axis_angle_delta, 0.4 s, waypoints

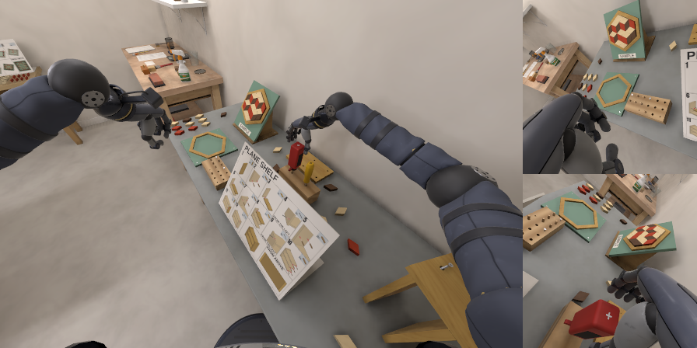R 690 -137 231, 0 1 -100, 84 55 1, 73, tips 15 3 124, 21 91 125, 4 91 126, -13 92 121, -28 92 108. L 547 269 352, 0 0 -100, -100 9 0, 8, tips 17 -30 107, 18 -64 108, 6 -43 74, -10 -40 66, -22 -39 59. Base. Head 0 47. Camera 131 0 671, 68 0 -73, 0 -100 0

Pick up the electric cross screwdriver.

right position: -0.1 -0.1 -5.8; rotation: -0.02 -0.91 -0.41 0.2; thumb: 0.0 0.0 0.0; index: 0.0 0.0 0.0; middle: 0.0 0.1 0.0; ring: 0.0 0.0 0.0; little: 0.0 0.1 0.0
left position: -0.1 0.0 0.0; gripper: 0.8; thumb: 0.0 -0.1 0.0; index: 0.0 0.1 0.0; middle: 0.0 0.0 0.0; ring: 0.0 0.0 -0.1; little: 0.0 0.0 0.0
base: 0.0 0.0 0.0
